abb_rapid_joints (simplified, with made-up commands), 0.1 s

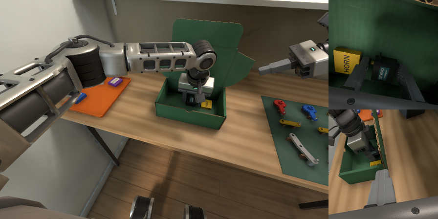R joints 87 58 -86 72 -36 73 -78, 528 -241 162, 10 84 -53, 99 -12 0, 0. L joints 84 5 -91 75 76 -82 64, 501 -38 20, 17 -2 -98, 12 99 0, 48. Torso joints 320. Base. Head 9 49. Camera 117 12 391, 65 11 -75, 16 -99 0
T_ROB_R: MoveAbsJ [87.4,58.5,-86.0,72.5,-36.0,73.2,-77.6], v10, fine, tool0;
T_ROB_R: g_MoveTo 0.0;
T_ROB_L: MoveAbsJ [84.3,5.1,-91.3,74.6,76.1,-82.2,63.9], v10, fine, tool0;
T_ROB_L: g_MoveTo 48.3;
Set_torso [320.3];
Set_base [0.0,0.0,0.0];
Set_head [9.2,48.6];

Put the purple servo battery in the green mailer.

T_ROB_L: MoveAbsJ [88.5,5.9,-87.7,75.9,79.1,-87.1,63.4], v300, fine, tool0;
Set_base [0.0,0.1,0.0];
Set_head [9.0,48.5];
